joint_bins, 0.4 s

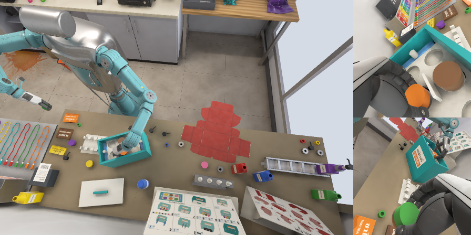R joints 106 50 -103 112 114 -50 -36, 420 -120 262, 0 0 -100, 3 100 0, 40, tips 15 18 124, 21 73 125, 4 74 125. L joints 31 58 -3 79 85 -83 -51, 481 469 196, 0 0 -100, -69 72 0, 40, tips 16 -19 125, 21 -74 125, 4 -74 125. Torso joints 326. Base. Camera 526 853 1205, -35 -15 -93, -38 92 -1

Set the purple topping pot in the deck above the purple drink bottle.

128 128 128 128 128 128 128 68 128 128 128 128 128 128 128 128 128 128 128 128 128 128 128 128 112 128 133 128 128 125 129 128 125 128 128 128 128 128
